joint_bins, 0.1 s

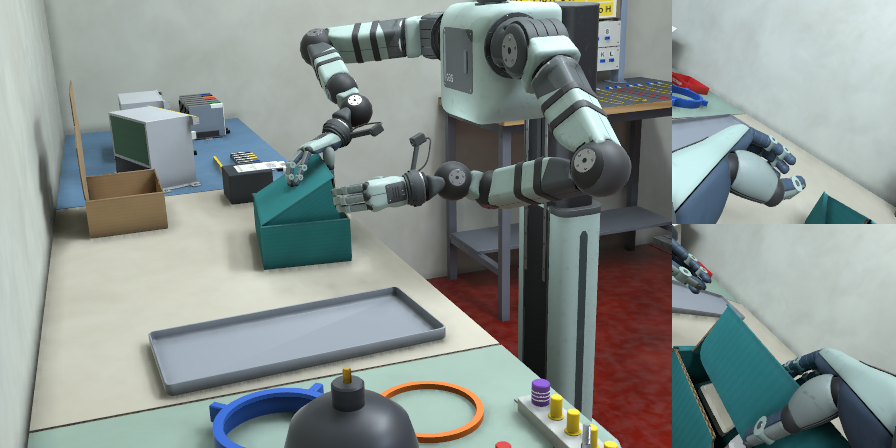R joints 88 37 67 129 17 59 -51, 445 -3 127, 24 34 -91, 91 25 34, 75, tips 14 -3 105, 18 84 106, 3 85 106, -11 81 102. L joints 0 60 121 133 -57 23 -75, 443 194 157, 71 -68 -17, -70 -71 -8, 14, tips 13 -26 104, 17 -53 105, 3 -52 105, -10 -53 102. Torso joints 772. Base. Camera 824 1569 537, -25 -92 -29, -96 27 -5

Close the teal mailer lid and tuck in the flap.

129 129 132 129 143 125 141 189 128 128 128 128 128 128 128 127 128 128 128 128 128 128 128 128 128 128 128 44 128 128 128 128 128 128 128 128 128 128 128 128 128 128 128 128
